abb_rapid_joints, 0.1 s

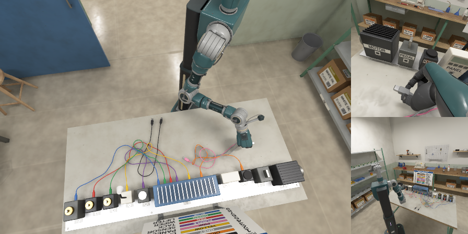R joints -10 14 12 117 -2 -69 62, 464 -319 89, 35 22 -91, 54 -84 0, 4, tips 17 32 125, 16 57 126, 7 45 62, -10 43 56, -22 42 51. Torso joints 806. Base. Camera 224 -774 1142, -19 34 -92, 87 50 1
MoveAbsJ [-10.4,13.8,11.9,116.6,-1.5,-68.6,61.9], vmax, fine, tool0;
g_MoveTo 4.0;
Set_thumb [17.1,31.9,124.7];
Set_index [15.8,56.8,126.0];
Set_middle [6.8,45.0,62.5];
Set_ring [-10.2,43.1,56.0];
Set_little [-21.8,41.6,50.8];
Set_torso [806.5];
Set_base [0.0,0.0,0.0];

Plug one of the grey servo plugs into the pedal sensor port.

MoveAbsJ [-6.6,10.8,7.9,113.7,-14.6,-74.4,75.5], vmax, fine, tool0;
g_MoveTo 0.0;
Set_thumb [19.3,53.5,117.0];
Set_index [20.0,35.4,116.9];
Set_ring [-10.6,42.6,55.6];
Set_little [-21.4,41.6,50.7];
Set_base [0.2,-0.1,0.0];
